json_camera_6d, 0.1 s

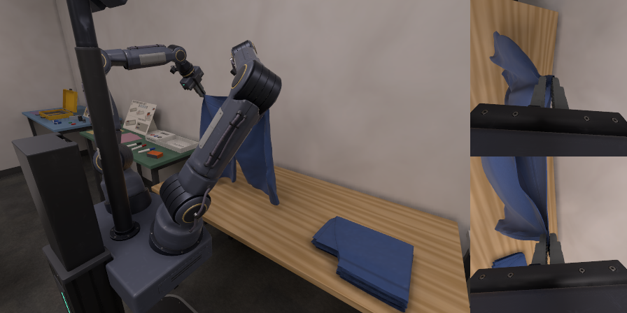R 116 -220 938, 39 54 75, 50 -80 32, 4. L -162 -310 1142, 38 54 75, 50 -81 32, 9. Base. Camera 1458, 2 -92 -38
{"right": {"position": [0.116, -0.220, 0.938], "rotation": [-0.775, -0.253, 0.580, 0.501, -0.804, 0.319], "gripper": 0.004}, "left": {"position": [-0.162, -0.310, 1.142], "rotation": [-0.778, -0.255, 0.574, 0.499, -0.806, 0.319], "gripper": 0.009}, "base": [0.000, 0.000, 0.000]}

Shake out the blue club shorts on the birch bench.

{"right": {"position": [0.140, -0.311, 0.933], "rotation": [-0.776, -0.255, 0.577, 0.403, -0.904, 0.142], "gripper": 0.005}, "left": {"position": [-0.137, -0.401, 1.137], "rotation": [-0.778, -0.256, 0.574, 0.403, -0.904, 0.143], "gripper": 0.006}, "base": [0.000, 0.000, 0.000]}
